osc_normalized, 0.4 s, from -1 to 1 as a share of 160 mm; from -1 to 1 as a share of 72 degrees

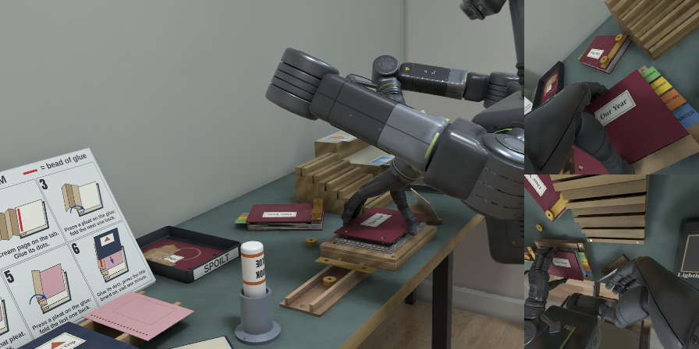R 417 -278 181, -69 71 -12, 17 0 -99, 26, tips 16 26 125, 21 67 126, 4 67 125, -12 68 121, -27 69 110. L 353 -24 42, 2 -2 -100, -100 3 -2, 96, tips 15 22 117, 21 -115 119, 4 -111 123, -12 -113 118, -28 -103 102. Base. Camera -158 1082 495, 57 -78 -26, -82 -57 -6

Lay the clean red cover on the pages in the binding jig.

[0.000, 0.000, 0.000, 0.000, 0.000, 0.000, 0.46, 0.000, 0.000, 0.000, 0.000, 0.000, 0.000, 0.000, 0.000, 0.000, 0.000, 0.000, 0.000, 0.000, 0.000, 0.000, 0.002, 0.001, -0.032, 0.000, 0.000, 0.000, -1.00, 0.000, 0.000, 0.000, 0.000, 0.000, 0.000, 0.000, 0.000, 0.000, -0.001, -0.007, 0.000, 0.000, 0.000, 0.000, 0.000, 0.000, 0.000]
